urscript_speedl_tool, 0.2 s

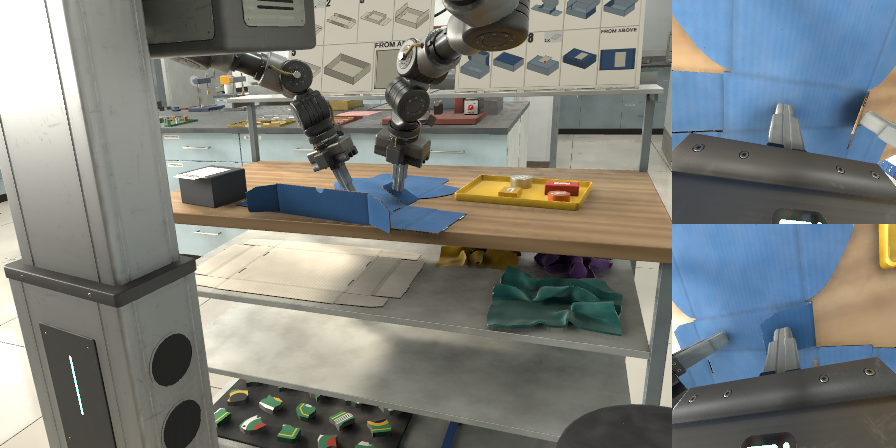R 125 290 1221, -7 93 36, 83 25 -49, 0. L 16 315 1294, 39 92 -3, 74 -33 -59, 0. Base. Camera 331, -2 29 96, 100 5 0

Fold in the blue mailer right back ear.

speedl(in_tool([-0.020, -0.012, 0.056, 0.11, -0.01, 0.00]), a=5) # right
rq_move(254) # right
speedl(in_tool([0.000, 0.000, 0.000, 0.00, 0.00, 0.00]), a=5) # left
rq_move(255) # left
set_base([0.000, 0.000, 0.00])
